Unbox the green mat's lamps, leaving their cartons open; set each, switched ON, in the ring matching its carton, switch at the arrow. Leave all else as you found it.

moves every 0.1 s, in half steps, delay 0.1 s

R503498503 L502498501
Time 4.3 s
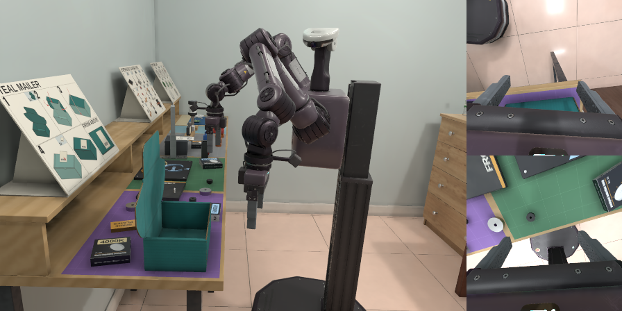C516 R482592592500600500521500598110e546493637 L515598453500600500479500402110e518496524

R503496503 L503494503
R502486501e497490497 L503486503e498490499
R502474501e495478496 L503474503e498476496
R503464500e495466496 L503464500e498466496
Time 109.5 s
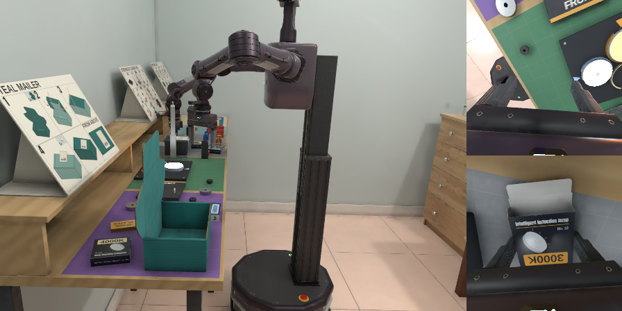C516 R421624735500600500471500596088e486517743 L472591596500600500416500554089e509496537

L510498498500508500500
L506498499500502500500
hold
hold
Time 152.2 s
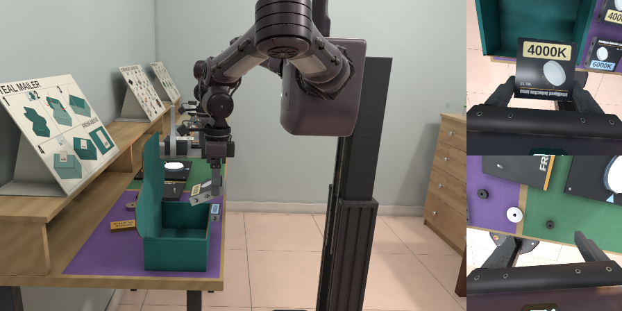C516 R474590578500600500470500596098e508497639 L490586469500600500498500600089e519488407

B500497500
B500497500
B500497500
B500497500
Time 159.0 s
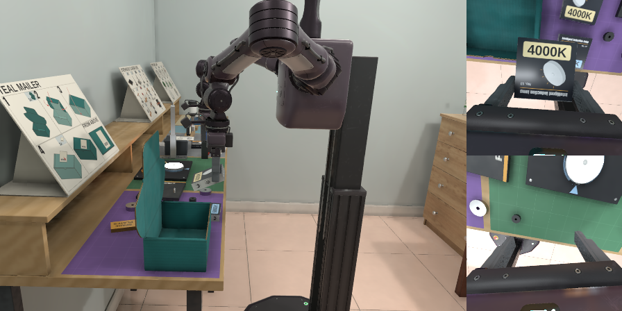C516 R474590603500600500471500596098e508497663 L489586493500600500498500600089e518488432

B500495500
B500495500
B500495499
B500495499
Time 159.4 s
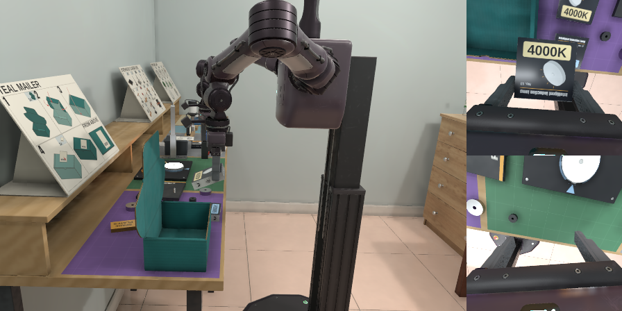C516 R474590606500600500471500596098e508497666 L488586496500600500498500600089e518488434

B500495500
B501495500
B501496500
B500496500
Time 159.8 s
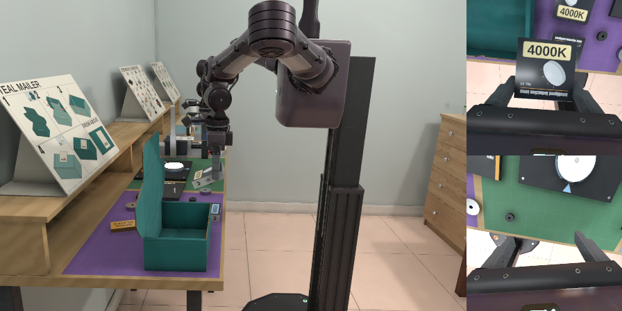C516 R474590608500600500471500596098e508497668 L488585498500600500498500600089e518488436

B500496500
B500497500
B500497500
hold
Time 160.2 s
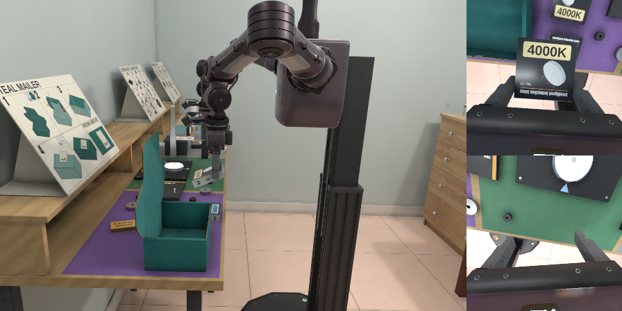C516 R474590609500600500471500596098e508497670 L488586499500600500498500600089e518488438

B500498500
B500498500
hold
B500499500
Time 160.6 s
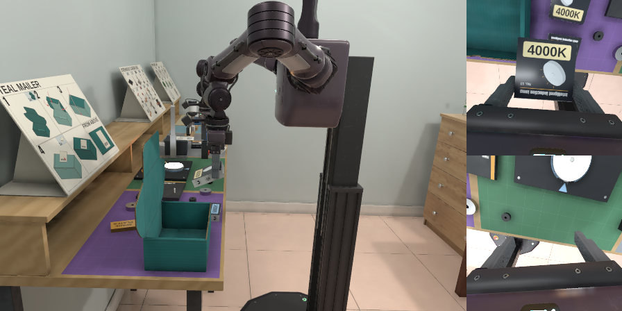C516 R473590610500600500471500596098e508497670 L488586500500600500498500600089e518488439

hold
hold
B500499500
B500498500
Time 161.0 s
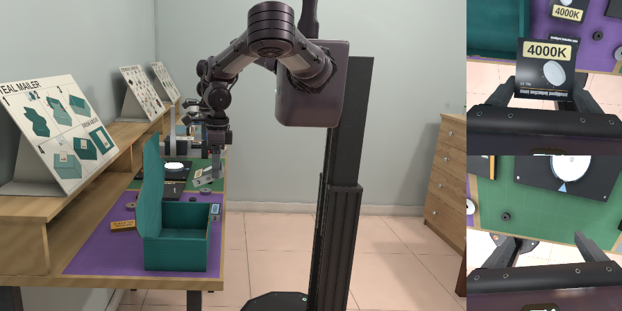C516 R474590610500600500471500596098e508497671 L488586500500600500498500600089e518488439

B500497500
B500496499
B500495499
B500494500
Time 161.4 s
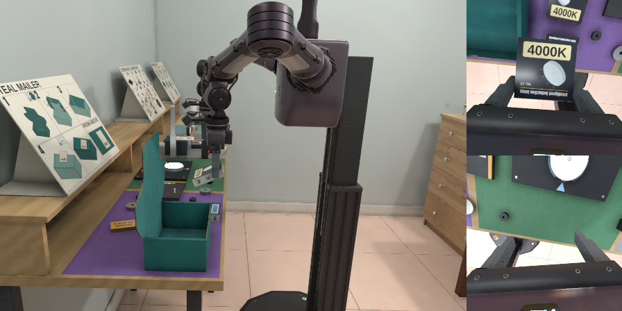C516 R474590612500600500471500596098e508497672 L488586502500600500499500600089e517488441

B500493500
B500491500
B500490500
B500490500
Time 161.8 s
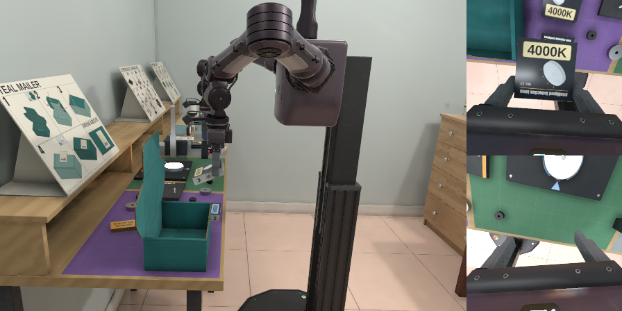C516 R474590616500600500471500596098e508497676 L488586506500600500499500600089e517488444

B500490499
B500488499
B500487499
B500487500
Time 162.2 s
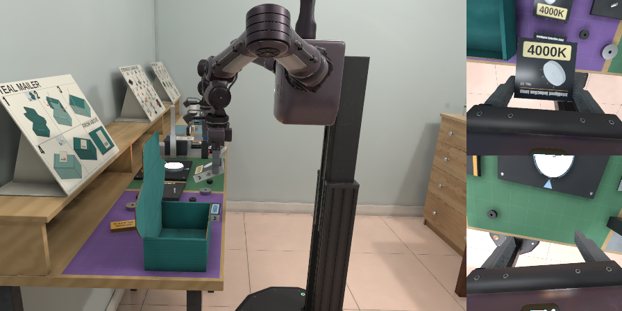C516 R474590621500600500472500596098e508497681 L488586511500600500499500600089e517488450

B500486500
B501485499
B501485499
B500485499
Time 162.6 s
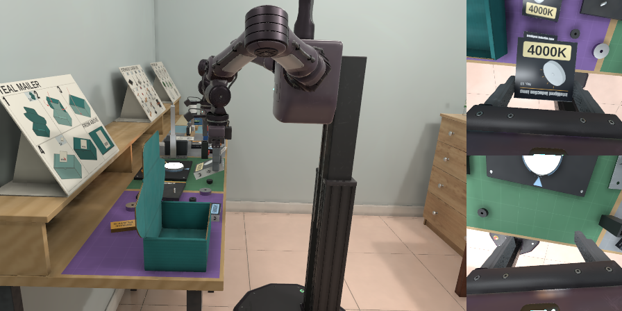C516 R473590628500600500472500596098e508497688 L487586518500600500499500600089e516488456

B500484500
B500483500
B500483499
B500483499
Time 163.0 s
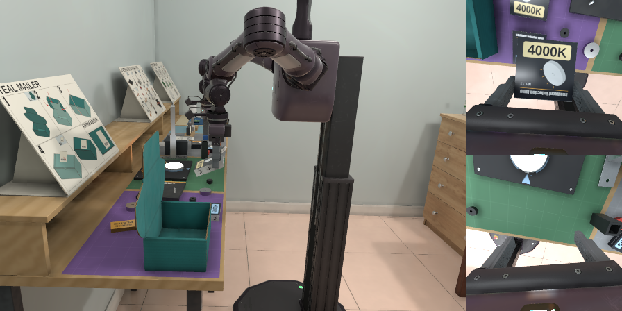C516 R474590635500600500472500596098e508497695 L487586525500600500499500600089e516488464

B500483499
B500483499
B500483499
B500483500
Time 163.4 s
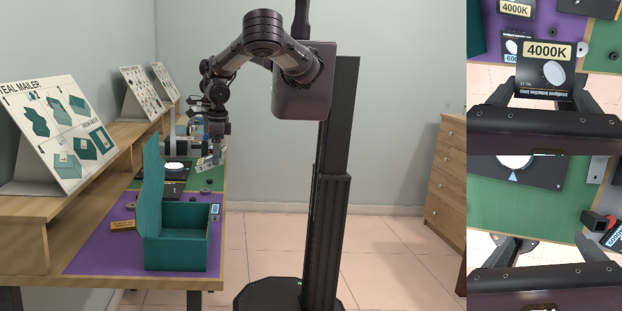C516 R474590643500600500472500596098e508497703 L487586533500600500499500600089e516488472

B501483500
B501483499
B500484499
B500484499
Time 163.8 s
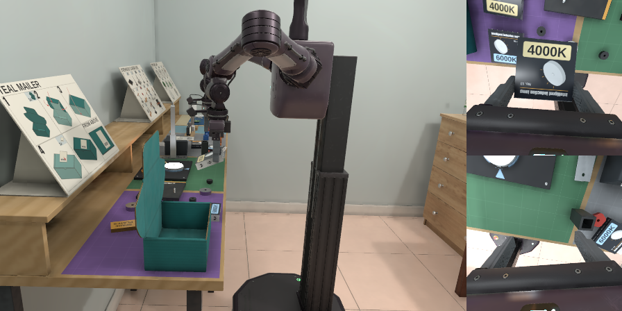C516 R473590651500600500472500596098e508497711 L487586541500600500500500600089e515488479

B500484500
B500485500
B500486499
B500486499
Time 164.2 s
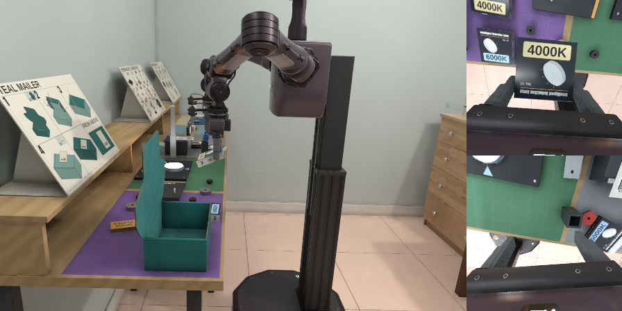C516 R474590658500600500472500596098e508497718 L487585548500600500500500600089e515488486

B500487500
B500488500
B500488499
B500489499
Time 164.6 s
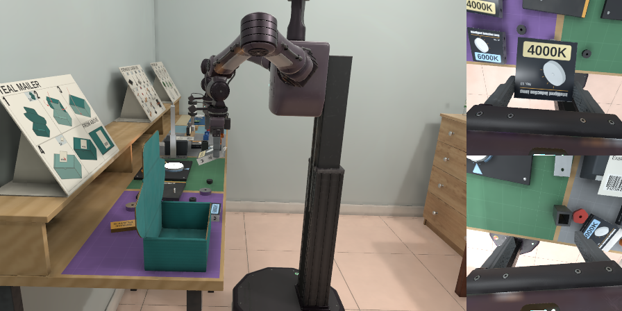C516 R474590664500600500473500596098e509497723 L487586554500600500500500600089e515488492

B500490500
B500491500
B500491500
B501492499
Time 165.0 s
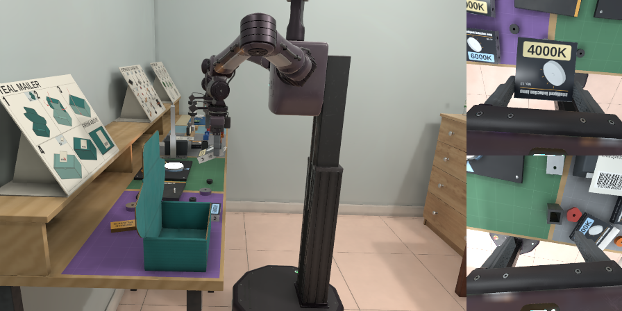C516 R474590668500600500473500596098e509497728 L487586558500600500500500600089e515488496

B501494499
B500495500
B500496500
B500497500
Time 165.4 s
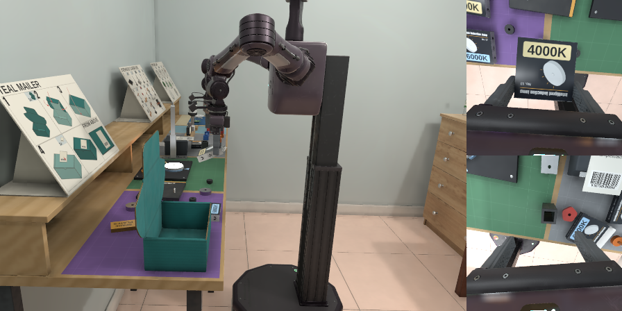C516 R473590671500600500473500596098e509497730 L486586561500600500500500600089e515488499

hold
hold
hold
L501504511500500503500
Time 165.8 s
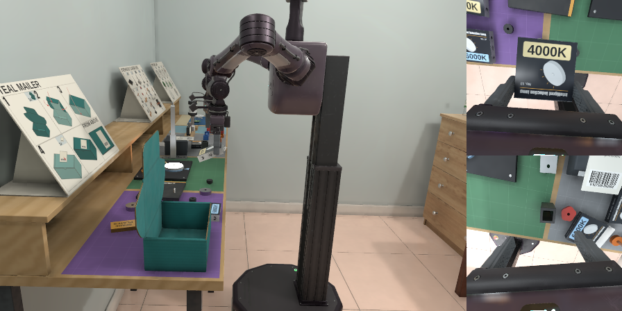C516 R474590671500600500473500596098e509497731 L486586561500600500500500600089e515488499

L500508528501500506500
L495514553500500510500
L492520576500500516500
L490522593499500520500
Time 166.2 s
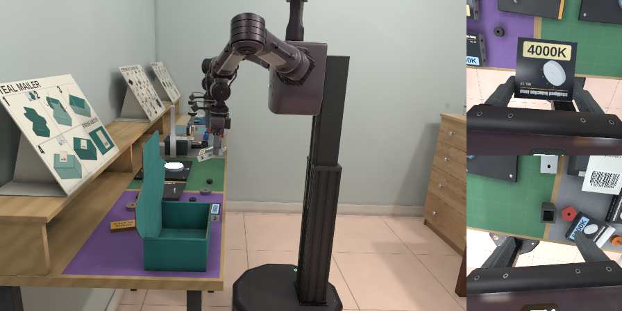C516 R474590671500600500473500596098e509497730 L485589572493600500500500600089e504487507

L490520603501498521500e412494612
L491520605501498521500e420498621
L491524602501500521500e433512628
L493536593501500521500
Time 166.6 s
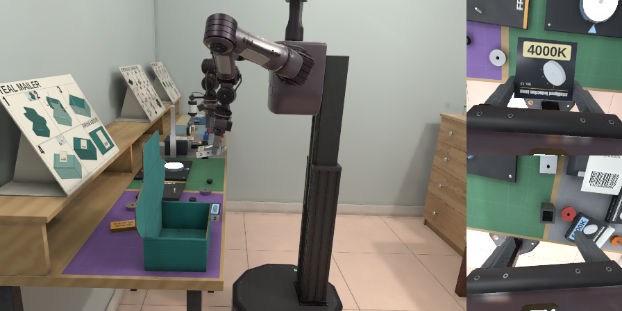C516 R473590671500600500473500596098e509497731 L482595595477597499499501600089e486487534

L494548583501500521500
L496558561500500518500
L497566539501500514500
L497568519501500508500
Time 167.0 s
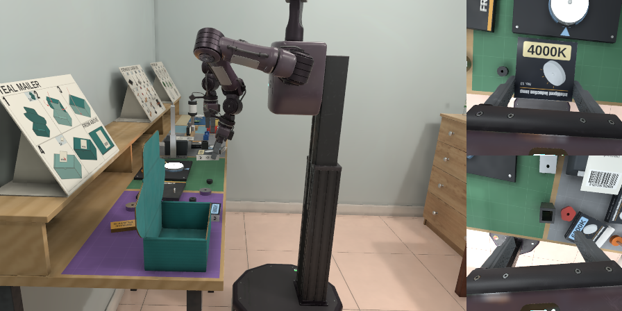C516 R474590671500600500473500596098e509497731 L481607610464593500499500600089e479498557

L499564504
L501556498e496538517
L503550497e497532513
L501534498e499520507
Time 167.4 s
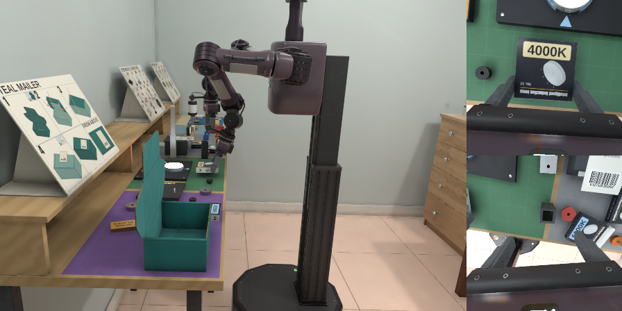C516 R474590671500600500473500596098e509497731 L481621611463593499499500600089e478507562

L501520498502500501516e499514502
L503510497
hold
L503498497
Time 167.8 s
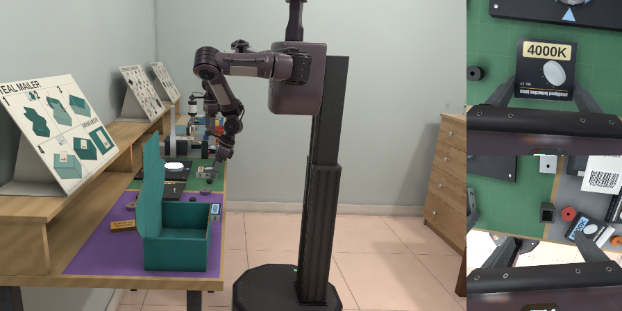C516 R474590671500600500473500596098e509497731 L481624611462593500499500600097e478509563

hold
hold
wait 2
L501492498
L501480498
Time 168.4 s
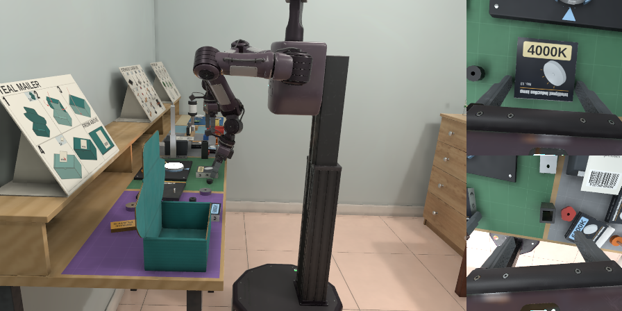C516 R474590671500600500473500596098e509497731 L480623611463593500499500600105e478509563

L503464497
L503450497500500497505
L500436500499500492500
L496428499500500484500
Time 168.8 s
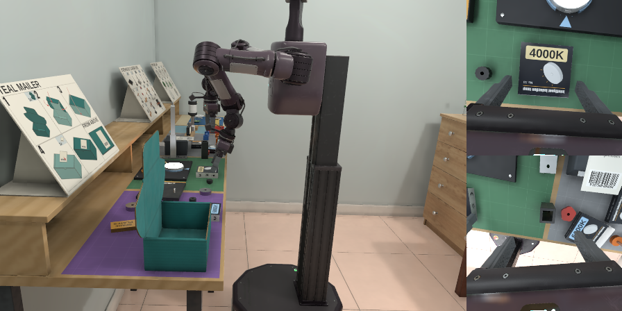C516 R474590671500600500473500596098e509497731 L481614611464593500499500600105e479502559

L490438497500500474500
L483454496500500466500
L480482499501500464500e505492465
L483508499503500468500e501506483
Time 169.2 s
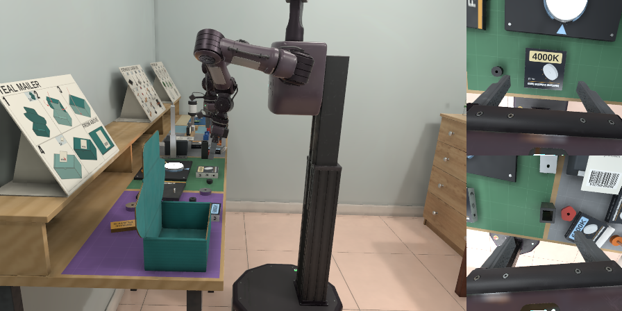C516 R474590671500600500473500596098e509497731 L477603611484599500499500600110e480495548

L490520500501500477500e497520497
L498522499499500486500e496518502
L501514498
hold
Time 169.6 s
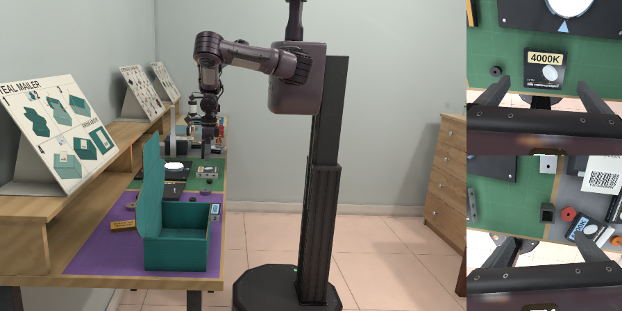C516 R473591671500600500473500596098e509497731 L475607611500600500499500600110e480498548

hold
hold
hold
hold
hold
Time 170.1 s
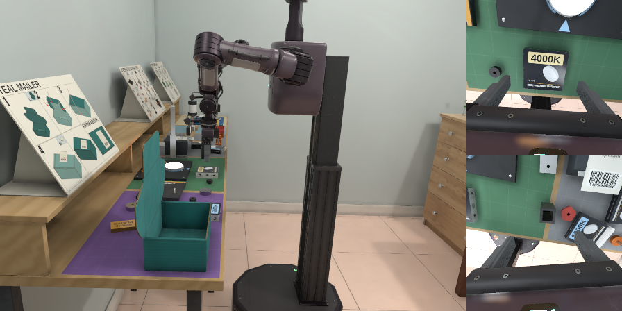C516 R474590671500600500473500596098e509497731 L475607611500600500499500600110e480498548

L503498497
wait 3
L501508498500500500496
L501518498
L501532498500500500496
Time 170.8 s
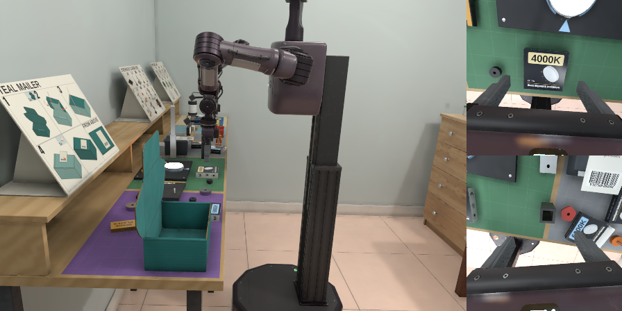C516 R474590671500600500473500596098e509497731 L475608611500600500499500600110e480499549

L503544497
L503546497
L501542498502500501496
L501536498
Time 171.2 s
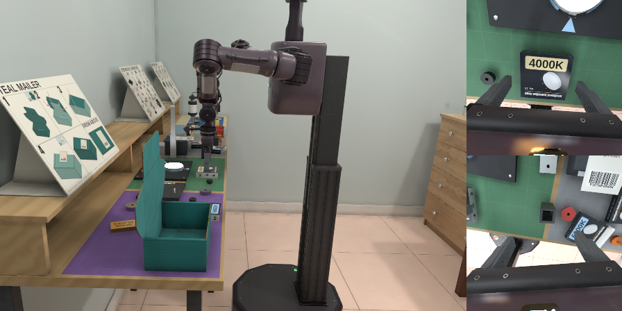C516 R474590671500600500473500596098e509497731 L475618610500600499499501600106e479506551

L503530500
L503520497
L503512497
L501506498
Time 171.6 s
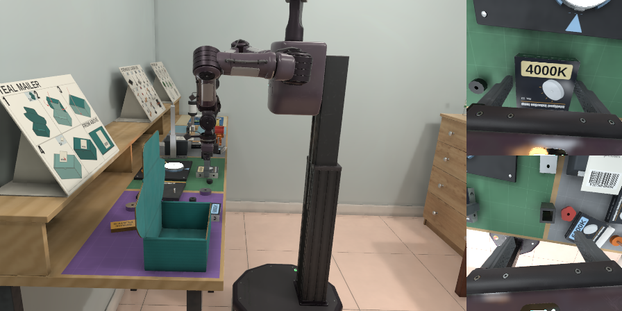C516 R474590671500600500473500596098e509497731 L475624610500600500499500600102e478509551

hold
hold
L501498498500500500496
hold
L501498498500500500496
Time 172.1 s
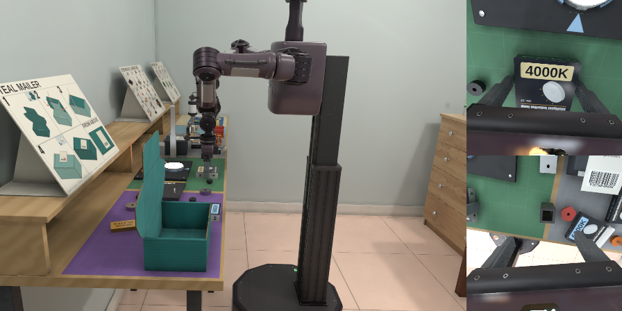C516 R474590671500600500473500596098e509497731 L475625610500600500499500600102e478510552

hold
L503498500500500500496
hold
L501498498500500500496
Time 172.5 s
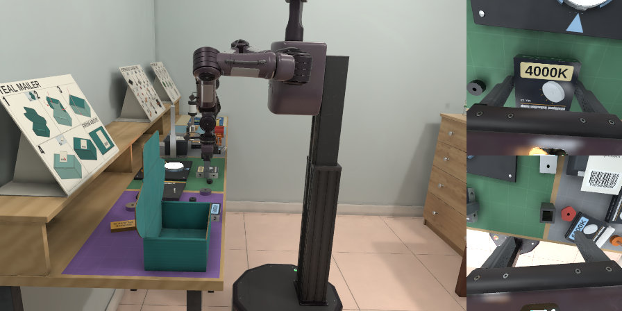C516 R474590671500600500473500596098e509497731 L475624611500600500499500600098e478510552

hold
L503500497500500500496
hold
L501498498502500501496
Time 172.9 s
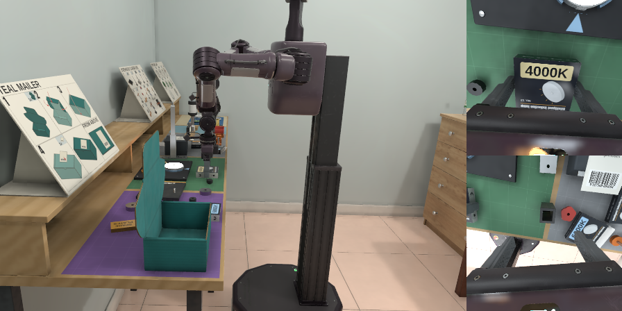C516 R474590671500600500473500596098e509497731 L475625610500600499499501600092e478510552

L501498498502500501496
L501498498500500500496
hold
L503500500500500500496
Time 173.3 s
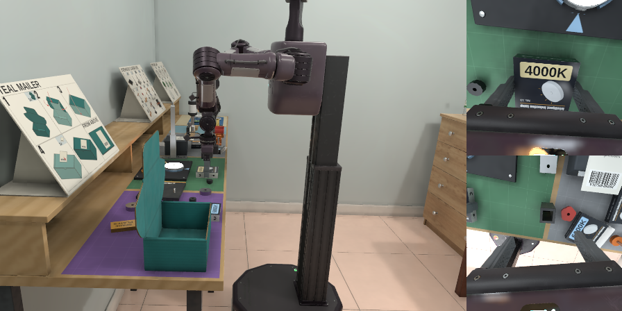C516 R474590671500600500473500596098e509497731 L475624610500600500499500600088e478510552

L503500500500500500505
hold
L503500497
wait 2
R502496494499492502504 L503490497
R500494487497484500500 L503480497
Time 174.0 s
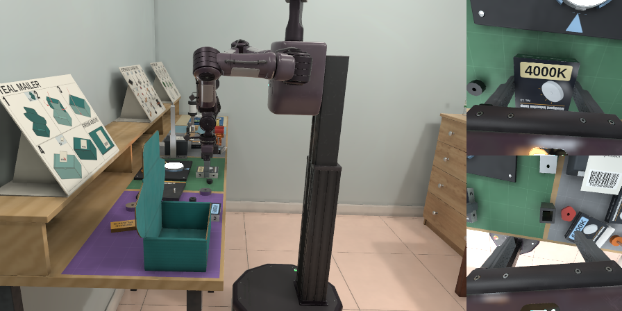C516 R474590671500600500470500596098e509497731 L475624610500600500499500600088e478509551

R498490480494470501500 L501464498
R496488473493456502500 L503450497
R496484468492446504500 L501436498503498500500e506458484
R495482465492442504500 L501430496503494500500
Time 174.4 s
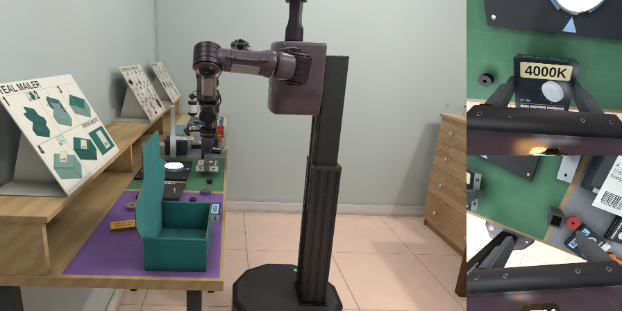C516 R472588666500600494442505581102e508496730 L475613611500600501498499600088e479502548

R495482462491440505500 L498434490507484498500
R495482462489438507500e494488492 L494442485514474496500
R495482462488438508500e495486491 L491452477521464497500
R495482462490438510500 L487460471525454495500
